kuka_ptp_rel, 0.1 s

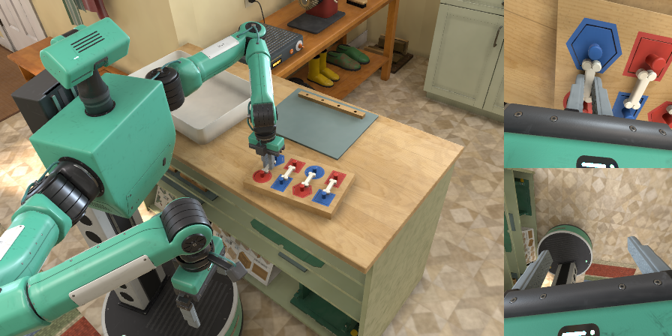R joints 125 59 -106 106 -69 99 -134, 523 -335 1133, 0 0 -100, 0 -100 0, 110. L joints 90 73 -106 137 -102 79 -33, 378 305 869, 0 0 -100, 99 -15 0, 12. Torso joints 598. Base. Camera 850 -691 1882, -35 65 -68, 92 39 -10

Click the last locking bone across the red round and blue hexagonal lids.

L: PTP_REL {A1 0.03, A2 -0.06, A3 -0.02, A4 0.03, A5 0.00, A6 0.12, A7 0.08}
L: GRIP(27.8)
